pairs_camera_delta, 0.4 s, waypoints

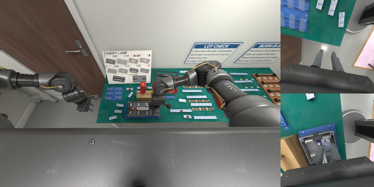R 105 133 733, 0 49 87, 2 87 -49, 24. L -350 103 674, 0 47 88, 1 88 -47, 28. Base. Camera 783, 0 -48 -88

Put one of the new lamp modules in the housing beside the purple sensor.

R: position x=-13 y=+9 z=+10 rotation rx=+0.6 ry=+0.0 rz=+0.2 grip=-6 | L: position x=+0 y=+0 z=+0 | base forward=+0 left=+0 turn_left=+0.0
